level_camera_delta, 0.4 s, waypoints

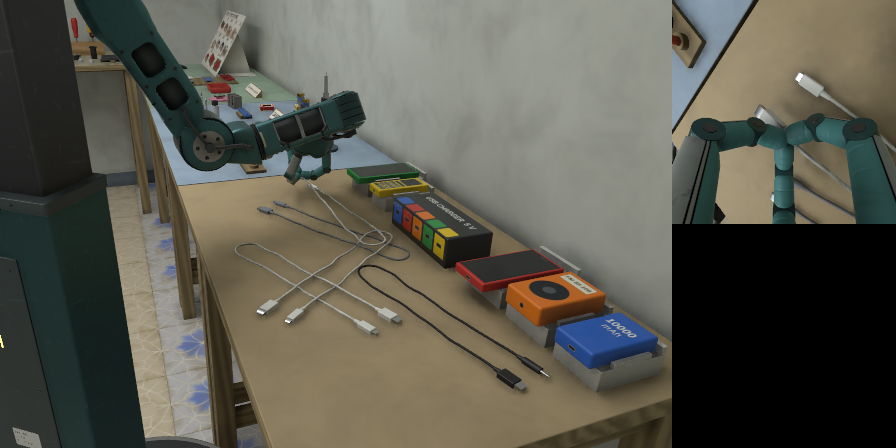R -74 409 1157, -26 90 35, 53 44 -73, 0, tips 0 -6 133, 8 5 136, -9 5 136. Base. Camera 1296, 1 41 91, 100 -2 0

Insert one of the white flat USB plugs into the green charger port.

R532483421503548501514t500516487i475486472m525486472 B500500500
